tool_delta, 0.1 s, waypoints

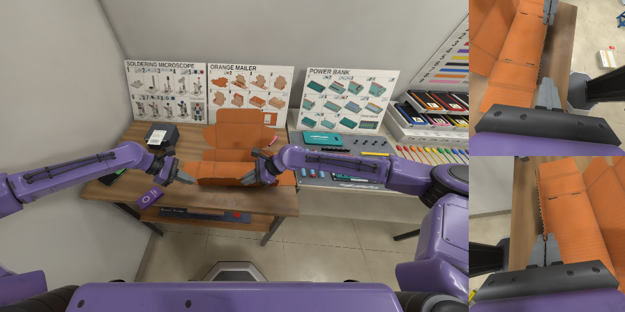R 44 567 328, -67 74 2, 3 0 100, 7. L -163 540 310, 70 71 -1, -1 0 -100, 0. Base. Head 0 52. Camera 1437, 0 78 62, 100 0 0

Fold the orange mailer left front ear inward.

R499500500500499500494 L503505501499484500500 B500500501 E504499
